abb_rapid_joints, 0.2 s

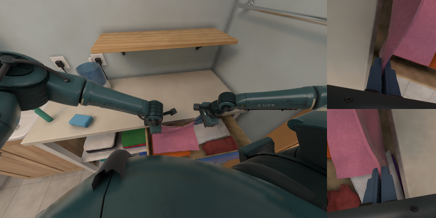R joints 94 84 -127 125 -114 43 -33, 359 -310 906, 29 22 -93, 95 -18 25, 3. L joints 98 -8 -124 94 -105 57 9, 408 -90 912, 32 -5 -95, -93 19 -32, 3. Torso joints 471. Base. Head -20 49. Camera 103 -26 1397, 62 -23 -75, -34 -94 0
T_ROB_R: MoveAbsJ [94.2,83.7,-126.5,125.2,-113.9,42.7,-32.9], vmax, fine, tool0;
T_ROB_R: g_MoveTo 2.8;
T_ROB_L: MoveAbsJ [98.3,-8.3,-123.7,93.6,-105.2,56.6,8.5], vmax, fine, tool0;
T_ROB_L: g_MoveTo 3.0;
Set_torso [471.4];
Set_base [0.0,0.0,0.0];
Set_head [-20.0,48.6];

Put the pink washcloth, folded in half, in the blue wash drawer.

T_ROB_R: MoveAbsJ [90.2,82.9,-126.3,125.8,-121.4,40.8,-26.8], vmax, fine, tool0;
T_ROB_R: g_MoveTo 0.9;
T_ROB_L: MoveAbsJ [95.4,-7.5,-124.0,94.2,-110.0,56.9,10.0], vmax, fine, tool0;
T_ROB_L: g_MoveTo 1.4;
Set_torso [472.6];
